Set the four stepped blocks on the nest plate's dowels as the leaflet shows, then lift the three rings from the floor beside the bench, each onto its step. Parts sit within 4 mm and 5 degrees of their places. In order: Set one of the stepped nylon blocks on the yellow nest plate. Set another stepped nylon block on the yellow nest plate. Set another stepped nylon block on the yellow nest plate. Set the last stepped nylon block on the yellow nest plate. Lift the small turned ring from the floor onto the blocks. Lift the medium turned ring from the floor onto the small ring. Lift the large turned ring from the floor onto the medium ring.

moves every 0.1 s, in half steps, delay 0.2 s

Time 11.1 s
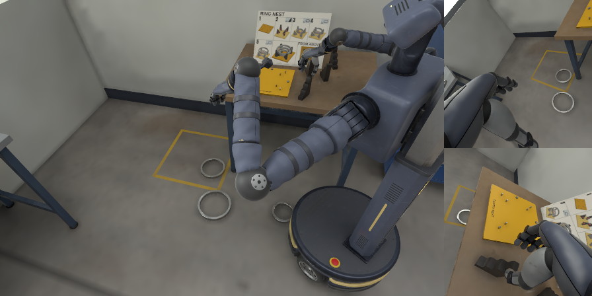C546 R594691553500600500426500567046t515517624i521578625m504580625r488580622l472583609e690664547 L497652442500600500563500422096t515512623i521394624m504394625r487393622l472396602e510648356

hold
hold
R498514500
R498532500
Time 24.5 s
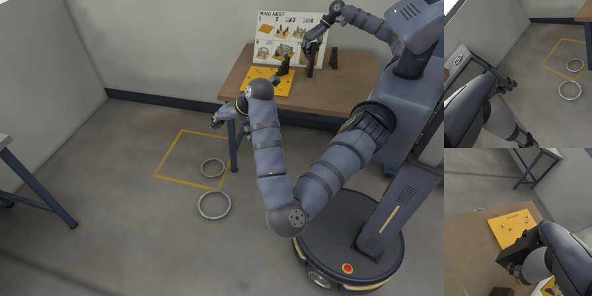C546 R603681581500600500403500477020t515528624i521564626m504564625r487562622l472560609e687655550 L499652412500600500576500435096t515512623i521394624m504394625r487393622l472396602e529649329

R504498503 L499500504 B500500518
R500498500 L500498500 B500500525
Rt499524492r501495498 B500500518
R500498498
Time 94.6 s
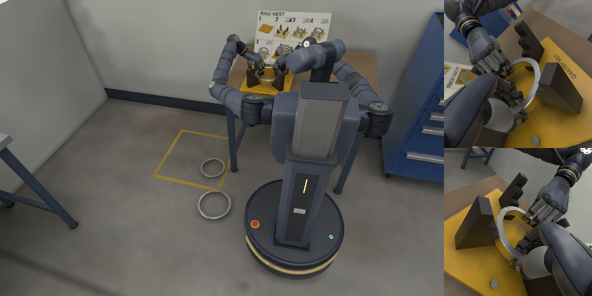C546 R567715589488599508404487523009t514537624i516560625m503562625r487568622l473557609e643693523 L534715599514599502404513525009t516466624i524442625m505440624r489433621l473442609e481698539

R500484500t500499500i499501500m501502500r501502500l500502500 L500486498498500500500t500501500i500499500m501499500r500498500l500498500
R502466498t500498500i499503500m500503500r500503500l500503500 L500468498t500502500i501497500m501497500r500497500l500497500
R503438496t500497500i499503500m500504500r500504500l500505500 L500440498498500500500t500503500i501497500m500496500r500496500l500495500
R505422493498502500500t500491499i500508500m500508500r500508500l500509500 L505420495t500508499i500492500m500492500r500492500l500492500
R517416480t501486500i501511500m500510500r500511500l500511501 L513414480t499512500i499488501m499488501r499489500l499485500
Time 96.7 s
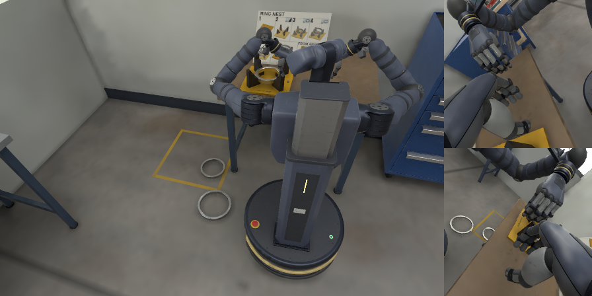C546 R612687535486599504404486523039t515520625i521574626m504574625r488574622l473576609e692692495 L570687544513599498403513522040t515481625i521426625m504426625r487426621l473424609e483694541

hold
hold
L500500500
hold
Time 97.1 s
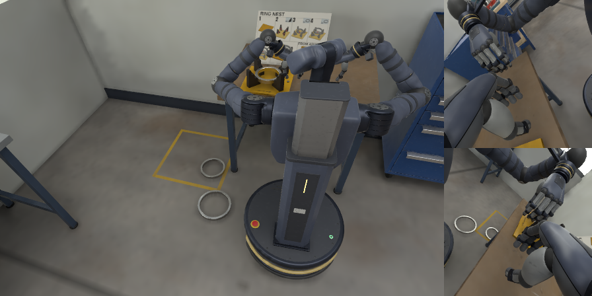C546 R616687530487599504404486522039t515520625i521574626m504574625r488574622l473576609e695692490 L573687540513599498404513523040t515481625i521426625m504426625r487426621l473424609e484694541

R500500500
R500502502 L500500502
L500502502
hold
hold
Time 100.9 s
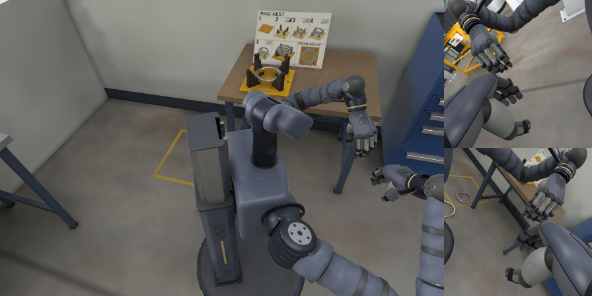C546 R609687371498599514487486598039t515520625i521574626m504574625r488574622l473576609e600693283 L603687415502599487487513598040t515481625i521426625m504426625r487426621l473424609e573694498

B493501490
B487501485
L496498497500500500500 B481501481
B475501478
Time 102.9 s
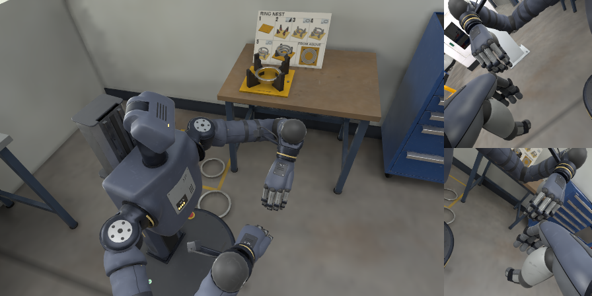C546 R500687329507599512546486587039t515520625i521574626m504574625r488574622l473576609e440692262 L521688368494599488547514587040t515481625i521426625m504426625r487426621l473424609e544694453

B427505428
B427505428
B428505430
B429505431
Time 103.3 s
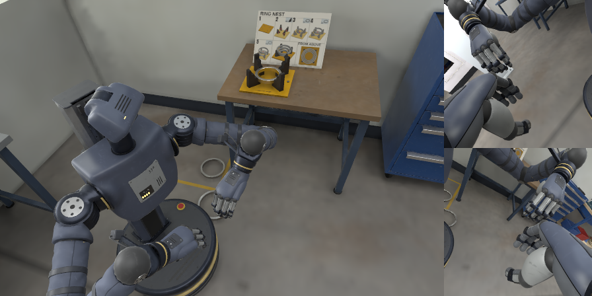C546 R456687332509599510565486575039t515520625i521574626m504574625r488574622l473576609e383692280 L485688365491599490565514575040t515481625i521426625m504426625r487426621l473424609e527694443

L502500500 B431505432
B433504434
B435504438
B438504440
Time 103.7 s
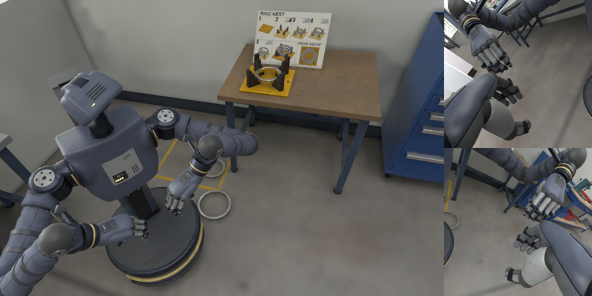C546 R414687344511599508580486559039t515520625i521574626m504574625r488574622l473576609e332692309 L450688370489599492580514559040t515481625i521426625m504426625r487426621l473424609e508694436

B441504442
L502500500 B444503447
B448503452
B452502455
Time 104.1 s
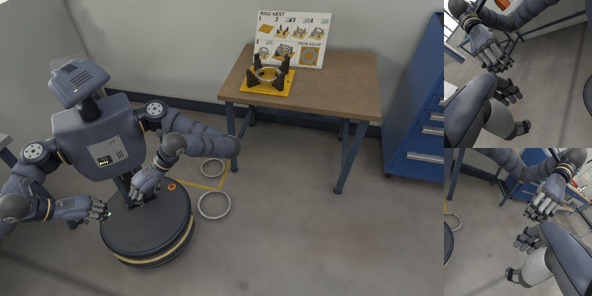C546 R381687362513599506590486542039t515520625i521574626m504574625r488574622l473576609e293692344 L421687380488599494590514542040t515481625i521426625m504426625r487426621l473424609e491694434

B456502459
B461502463
B466501468
R502500498 B471501475
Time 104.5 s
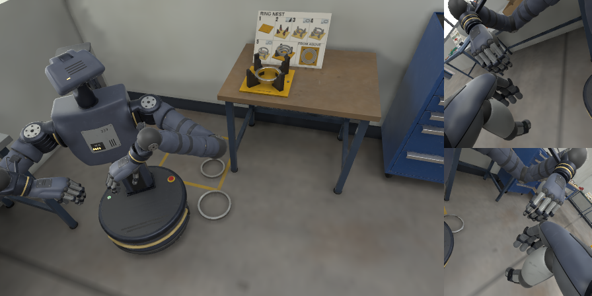C546 R358687380513599504595486528039t515520625i521574626m504574625r488574622l473576609e269692375 L401687392487599496595514528040t515481625i521426625m504426625r487426621l473424609e478694435

B476501479
L502500500 B481501484
L502500500 B486500489
B491500493
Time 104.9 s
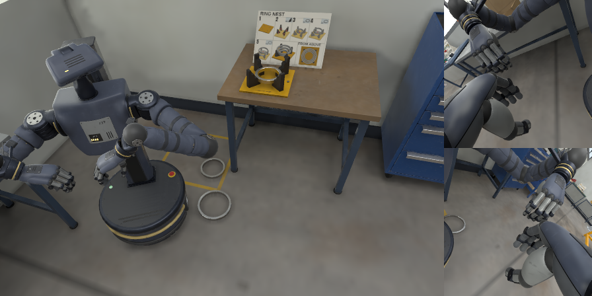C546 R346687393514599502597486519039t515520625i521574626m504574625r488574622l473576609e256692397 L389687401487599497597514519040t515481625i521426625m504426625r487426621l473424609e470694436

hold
R502502498 B496500503
B490500511
B481500522
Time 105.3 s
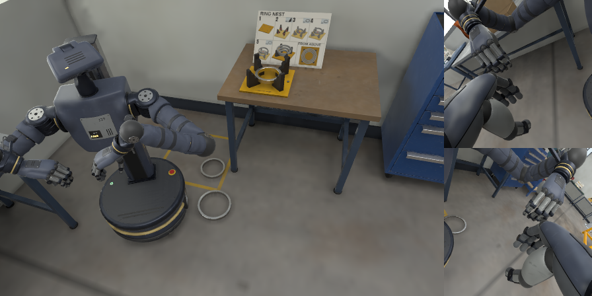C546 R343687397514599502598486517039t515520625i521574626m504574625r488574622l473576609e253692403 L386687405487599497598514517040t515481625i521426625m504426625r487426621l473424609e468694438

B473499534
L501498504 B466499545
R502498502 B460498553
R502498502 L502500502 B454497561
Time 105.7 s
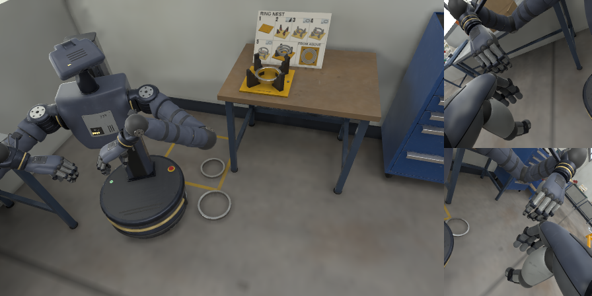C546 R347687404514599503597486522039t515520625i521574626m504574625r488574622l473576609e257692405 L390688414487599497597514522040t515481625i521426625m504426625r487426621l473424609e469694452

B448496568
B443496572
L500498502500498500500 B439495576
B436494580
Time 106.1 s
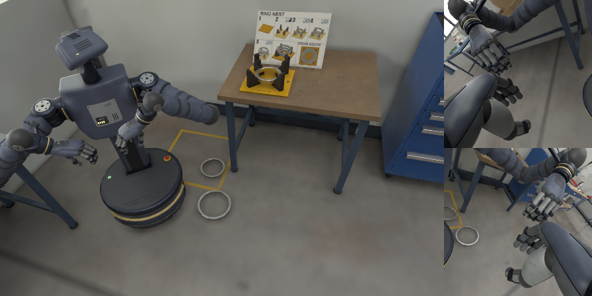C546 R359687424513599505591486538039t515520625i521574626m504574625r488574622l473576609e270692410 L399688441487599495592514538040t515481625i521426625m504426625r487426621l473424609e471694492

B434494581
B433494580
R498500500 B432494580
B433494579
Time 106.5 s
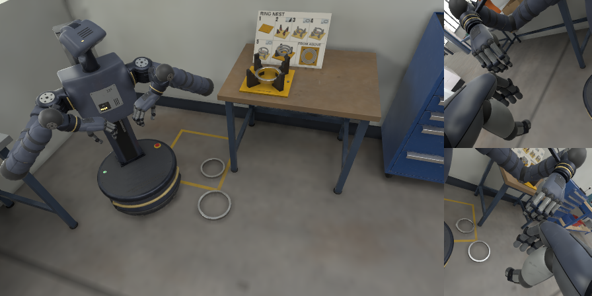C546 R369687455511599508580486558039t515520625i521574626m504574625r488574622l473576609e286692421 L404688482489599492580514559040t515481625i521426625m504426625r487426621l473424609e462694548

B435494576
B437494573
L498500498 B440495568
B445496563
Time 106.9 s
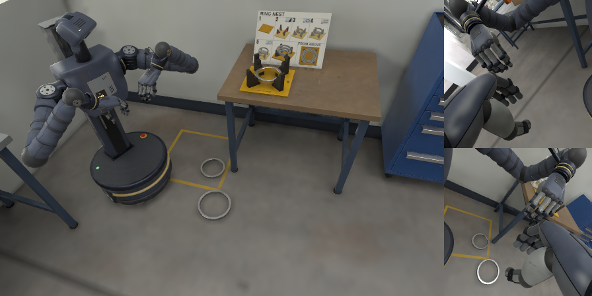C546 R370687490509599510563486576039t515520625i521574626m504574625r488574622l473576609e299692436 L398687524491599489563514577040t515481625i521426625m504426625r487426621l473424609e438694603

B450496557
B455497552
R500500498 B462497543
B469498535
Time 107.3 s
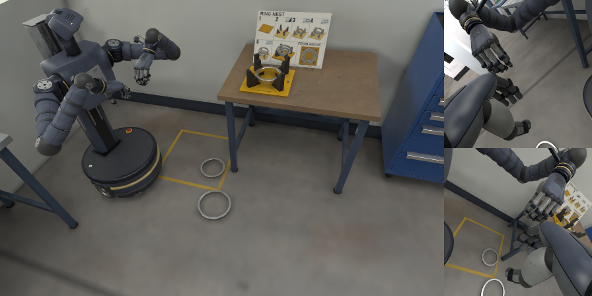C546 R365687518507599512546486588039t515520625i521574626m504574625r488574622l473576609e306692450 L385687557494599488546514588040t515481625i521426625m504426625r487426621l473424609e409694642

B476498526
R501502496 L501502496500502500500 B484498517
L501500496 B492499508
B500499505
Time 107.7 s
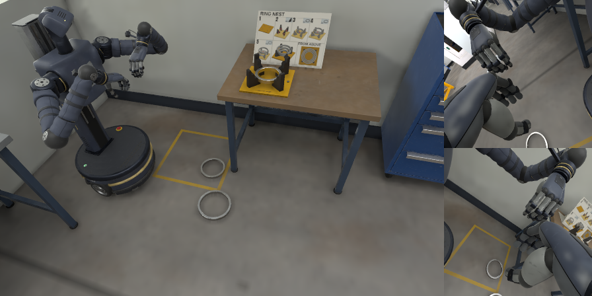C546 R359687534505599513536486592039t515520625i521574626m504574625r488574622l473576609e308692460 L375687575495599487535514593040t515481625i521426625m504426625r487426621l473424609e388694662

B511499513
B523499529
B535500548
R506502503 L506504503 B545502564
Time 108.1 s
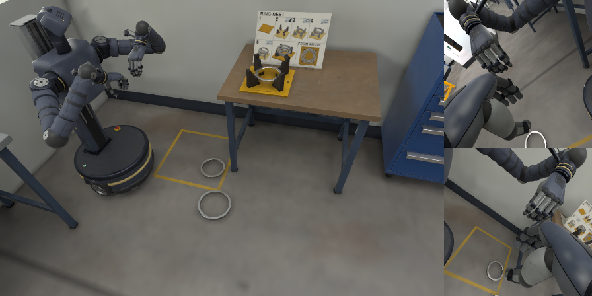C546 R359687534505599513534486593039t515520625i521574626m504574625r488574622l473576609e310692460 L374687576496599487534514593040t515481625i521426625m504426625r487426621l473424609e387694663

B553503572
R504500503 B559504577
B563505581
R502500502500498500500 B565506583
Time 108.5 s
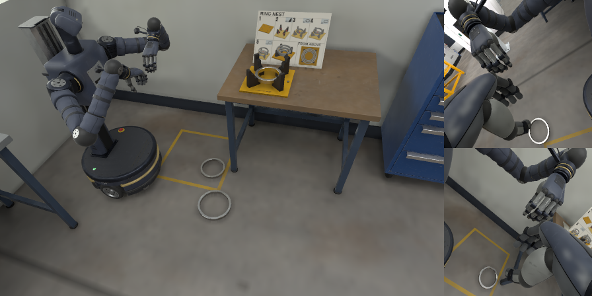C546 R384687543503599514520486597039t515520625i521574626m504574625r488574622l473576609e346692462 L393688586498599486520514597040t515481625i521426625m504426625r487426621l473424609e392694674

B564506580
L500500502500498500500 B561506574
B556505566
L498498500500500500500 B548504556
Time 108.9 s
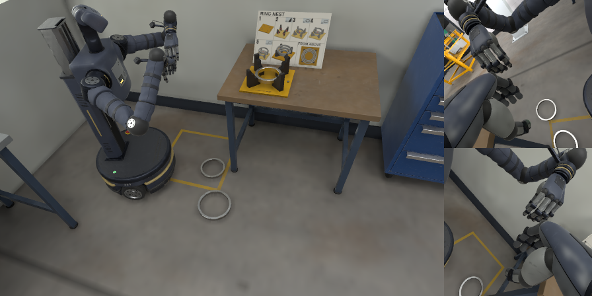C546 R416687560500599514499486599039t515520625i521574626m504574625r488574622l473576609e401692475 L416688604500599486500514599040t515481625i521426625m504426625r487426621l473424609e397694692

B539503544
R496498497 B528503530
B515502516
R497498495500502500500 L497498495
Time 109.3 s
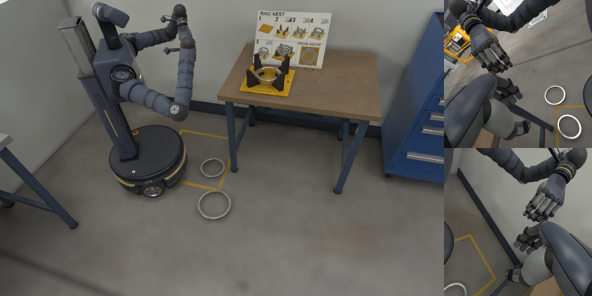C546 R441687581497599514481486597039t515520625i521574626m504574625r488574622l473576609e440692494 L433688624502599486481514597040t515481625i521426625m504426625r487426621l473424609e397694706

hold
hold
hold
hold
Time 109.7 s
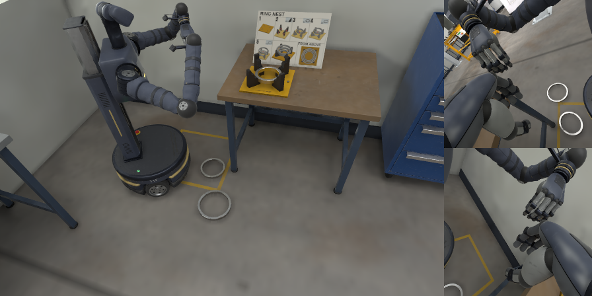C546 R446687586497599513477486596039t515520625i521574626m504574625r488574622l473576609e446692497 L436687629503599487477514596040t515481625i521426625m504426625r487426621l473424609e398694709

hold
R498500498
hold
hold
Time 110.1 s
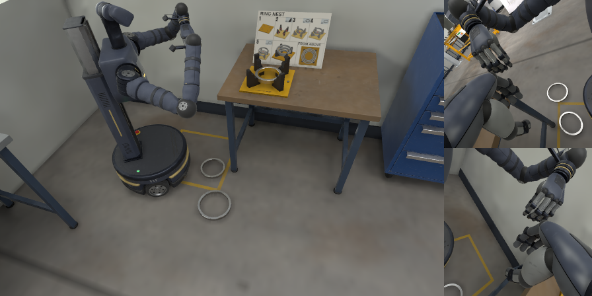C546 R446687586497599513478486596039t515520625i521574626m504574625r488574622l473576609e446692497 L436688629503599487477514596040t515481625i521426625m504426625r487426621l473424609e398694709

hold
R500502500 L500502500 B500500500
R500506500e500506500 L500506500e500506500
R500514500e500516500 L500514500e500516500
R500524500e500524500 L500524500e500524500
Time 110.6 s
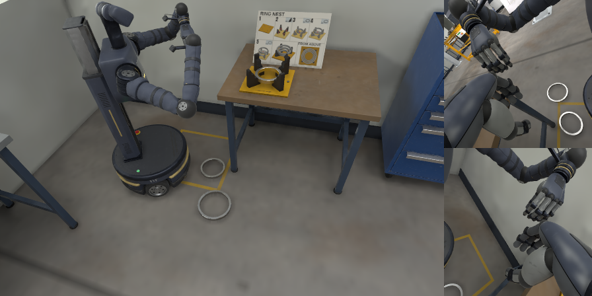C546 R446688586497599513477486596039t515520625i521574626m504574625r488574622l473576609e446692496 L436688629503599487477514596040t515481625i521426625m504426625r487426621l473424609e398695709

R500532500e500532500 L500532500e500532500
R500538500e500538500 L500538500e500538500
R500544500e498542498 L500544500e498544502
R500550500e496546497 L500550500e496546501
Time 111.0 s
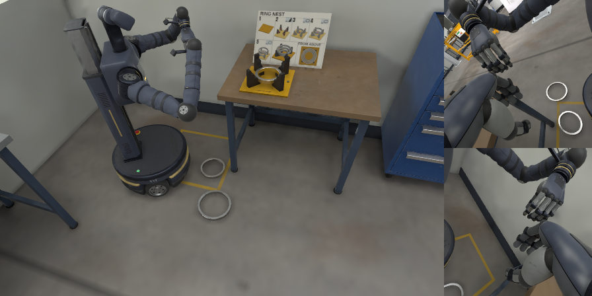C546 R446694586497599513477486596039t515520625i521574626m504574625r488574622l473576609e445697496 L436694629503599487477514596040t515481625i521426625m504426625r487426621l473424609e398700709

R500542500e498540498 L500542500e498540502
R500538500e500538500 L500538500e500538500
R498536500e500538500 L498536500e500538500
R498536500e500536500 L498536500e500536500
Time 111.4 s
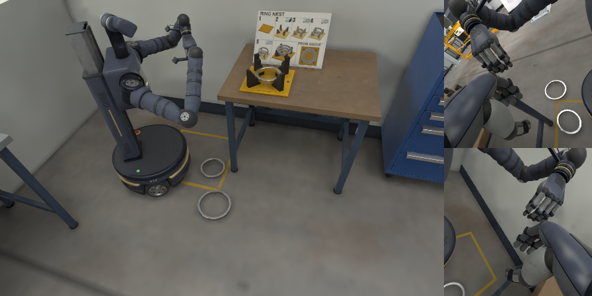C546 R446702586497599513477486596039t515520625i521574626m504574625r488574622l473576609e445706496 L436703629503599487477514596040t515481625i521426625m504426625r487426621l473424609e397709709

R500538500e500538500 L500538500e500538500
R500538500e500538500 L500538500e500538500
R500536500e500538500 L500536500e500536500
R500536500e500536500 L500536500e500536500
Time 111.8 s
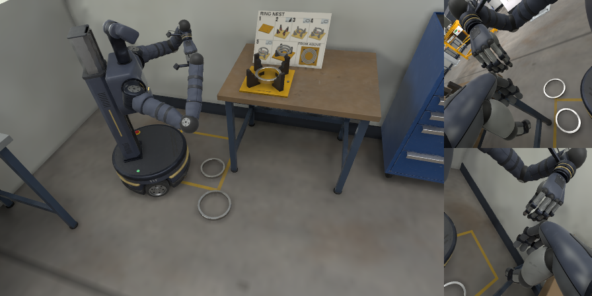C546 R446712586497599513477486596039t515520625i521574626m504574625r488574622l473576609e445715496 L436712629503599487477514596040t515481625i521426625m504426625r487426621l473424609e397717709

R500536500e500538500 L500536500e500538500
R500534500e502536500 L500534500e502536500
R500538500e502538500 L500538500e502538500
R500544500e500544500 L500544500e500544500
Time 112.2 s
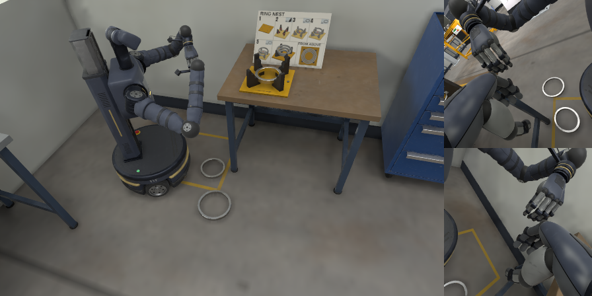C546 R446719586497599513477486596039t515520625i521574626m504574625r488574622l473576609e445723496 L436719629503599487477514596040t515481625i521426625m504426625r487426621l473424609e397725709

R500544500e500544500 L500544500e498544500
R500540500e500540500 L500540500e500540500
R498538500e500540500 L500538500e500540500
R500538500e500538500 L500538500e500538500
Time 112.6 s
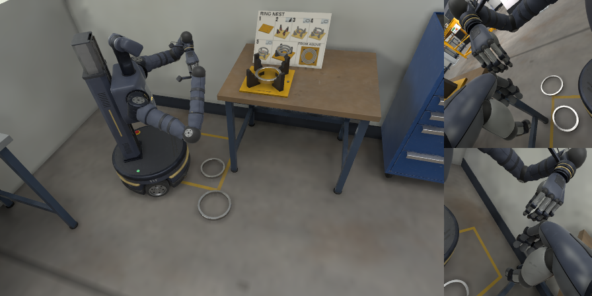C546 R446728586497599513478486596039t515520625i521574626m504574625r488574622l473576609e445732496 L436728629503599487477514596040t515481625i521426625m504426625r487426621l473424609e397734709

R500536500e500536500 L498536500e500536500
R500538500e500538500 L498538500e500538500
R500540500e500540500 L500540500e500540500
R500540500e500540500 L500540500e500540500
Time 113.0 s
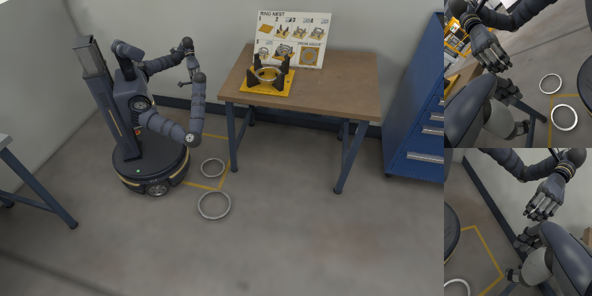C546 R446737586497599513477486596039t515520625i521574626m504574625r488574622l473576609e445740496 L436738629503599487477514596040t515481625i521426625m504426625r487426621l473424609e397743709

R500538500e500538500 L500538500e500538500
R500536500e500538500 L500536500e500538500
R500534500e500536500 L500534500e502536500
R500540500e500540500 L500540500e500540500
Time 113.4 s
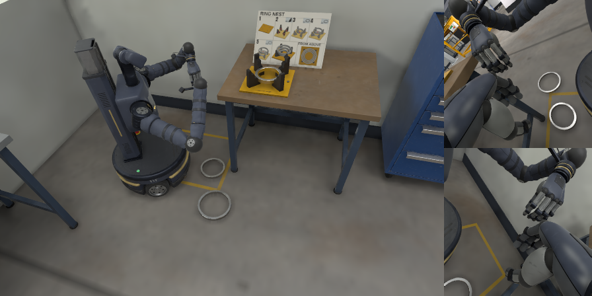C546 R446745586497599513477486596039t515520625i521574626m504574625r488574622l473576609e445749496 L436745629503599487477514596040t515481625i521426625m504426625r487426621l473424609e397751709

R500540500e500540500 L500540500e500540500
R500538500e500538500 L500538500e500538500
R498534500e502536500 L500534500e502536500
R498528500e503534505 L500528500e504534499
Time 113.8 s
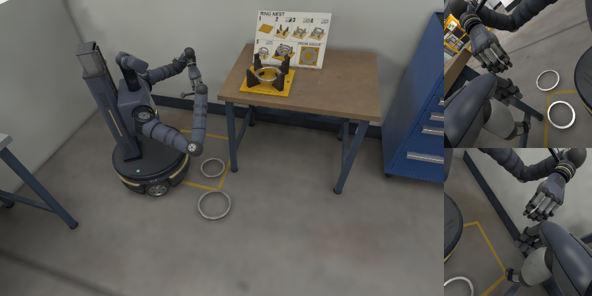C546 R446753586497599513477486596039t515520625i521574626m504574625r488574622l473576609e445758496 L436754629503599487477514596040t515481625i521426625m504426625r487426621l473424609e397760709

R500518500e503524505 L500518500e504524499
R500510500 L500510500
R500504500
hold
